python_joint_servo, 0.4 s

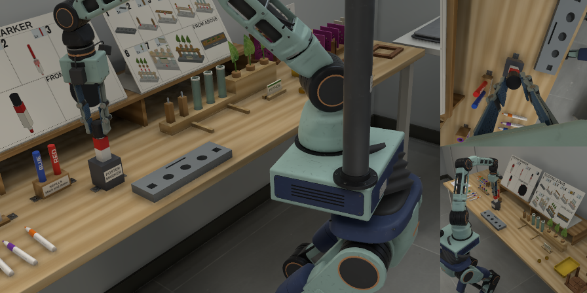R joints -36 36 -27 80 16 68 81, 563 169 951, -1 -2 -100, -96 -27 1, 31. Torso joints 290. Base. Camera -404 1167 1572, 47 -75 -47, -87 -49 -8
arm.servo_j([-0.620, 0.635, -0.468, 1.403, 0.274, 1.180, 1.417])
arm.gripper.move(0.031)
torso.move(0.290)
base.move(0.000, 0.000, 0.000)

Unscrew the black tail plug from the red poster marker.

arm.servo_j([-0.616, 0.633, -0.460, 1.404, 0.268, 1.178, 1.386])
arm.gripper.move(0.020)
